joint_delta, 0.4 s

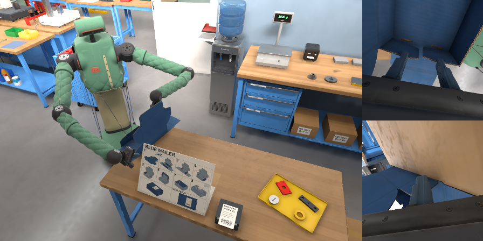R joints 80 11 -92 46 136 -80 -4, 949 86 54, -39 66 -64, 32 -56 -77, 0. L joints 57 57 -58 116 75 -100 -7, 689 312 85, 0 0 -100, -86 -52 0, 57. Torso joints 630. Base. Camera 2010 29 1212, -72 25 -65, 36 93 -4

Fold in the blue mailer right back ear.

R493577493657472608550501 L497499497498495503498501 T498 B500500501
